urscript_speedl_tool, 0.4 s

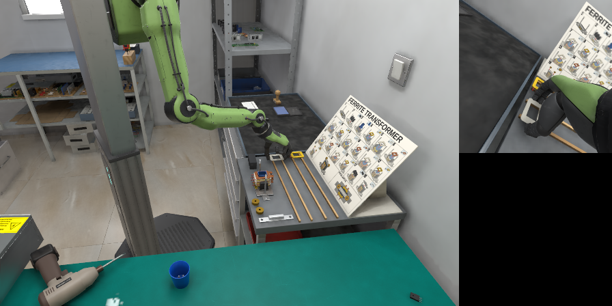R 190 653 986, 1 100 4, 99 -2 12, 52, tips 15 13 124, 24 80 125, 6 80 125, -10 39 61. Base. Camera 1519, 0 54 84, 100 1 0

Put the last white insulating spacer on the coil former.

speedl(in_tool([0.000, 0.000, -0.034, -0.01, -0.01, 0.00]), a=5)
rq_move(156)
set_thumb([0.000, 0.000, 0.000])
set_index([0.000, 0.000, 0.000])
set_middle([0.000, 0.000, 0.000])
set_ring([0.000, 0.000, 0.000])
set_base([0.000, 0.000, 0.000])
